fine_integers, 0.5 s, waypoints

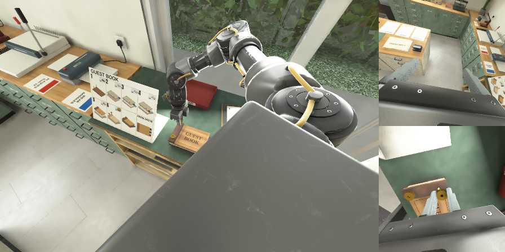R 470 -366 85, 0 0 -100, 37 -93 0, 24. L 399 563 626, 79 26 -56, 31 -95 0, 110. Base. Head -46 56. Camera 100 -51 755, 39 -40 -83, -72 -69 0
47024,-36631,8491,30835,5915,-4,2413,39858,56342,62552,-26171,-4102,-13904,11000,0,0,0,-8062,9767

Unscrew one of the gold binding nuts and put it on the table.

47748,-43033,5557,31405,820,-25,0,39839,56305,62579,-26169,-4101,-13911,11000,15,0,1,-8038,9765
